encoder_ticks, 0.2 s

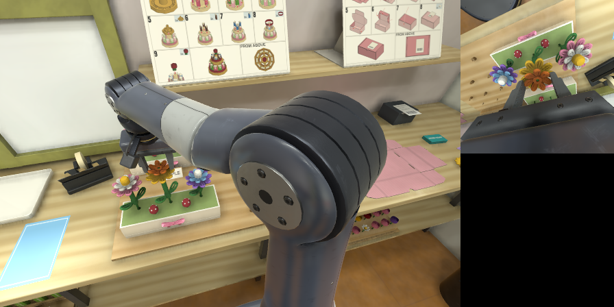R joints -31 18 76 -6 76 35, 463 215 235, 20 0 -98, 5 100 1, 54. Torso joints 360. Base. Head -14 41. Camera 22 133 634, 73 -18 -66, -24 -97 0
1696,2254,2918,1978,2909,2442,54,360,0,0,2048,1887,2517

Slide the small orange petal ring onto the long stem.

1696,2256,2933,1978,2892,2444,50,360,0,0,2048,1887,2517
